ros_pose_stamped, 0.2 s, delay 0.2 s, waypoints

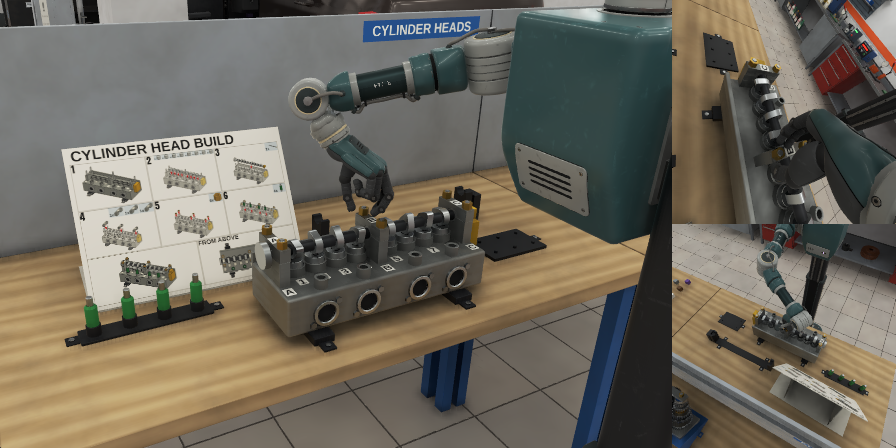R 507 51 177, 1 1 -100, -67 -74 -1, 29, tips 15 25 124, 23 69 125, 6 69 125, -10 40 66, -21 39 60. Base. Camera -424 635 640, 79 -45 -42, -48 -88 3
pose: {position: {x: 0.5070, y: 0.0506, z: 0.1768}, orientation: {x: -0.934, y: 0.358, z: -0.001, w: 0.005}}
gripper: {position: 0.0289}
thumb: {thumb_x: 0.0148, thumb_y: 0.0249, thumb_z: 0.1243}
index: {index_x: 0.0233, index_y: 0.0688, index_z: 0.1254}
middle: {middle_x: 0.0064, middle_y: 0.0689, middle_z: 0.1252}
ring: {ring_x: -0.0098, ring_y: 0.0400, ring_z: 0.0661}
little: {little_x: -0.0212, little_y: 0.0391, little_z: 0.0596}
base: {forward: 0.0000, left: 0.0000, turn_left: 0.000}

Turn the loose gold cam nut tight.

pose: {position: {x: 0.5068, y: 0.0506, z: 0.1763}, orientation: {x: -0.931, y: 0.365, z: -0.002, w: 0.006}}
gripper: {position: 0.0201}
thumb: {thumb_x: 0.0148, thumb_y: 0.0299, thumb_z: 0.1243}
index: {index_x: 0.0233, index_y: 0.0638, index_z: 0.1254}
middle: {middle_x: 0.0064, middle_y: 0.0639, middle_z: 0.1252}
ring: {ring_x: -0.0098, ring_y: 0.0408, ring_z: 0.0661}
little: {little_x: -0.0209, little_y: 0.0390, little_z: 0.0597}
base: {forward: 0.0000, left: 0.0003, turn_left: 0.001}
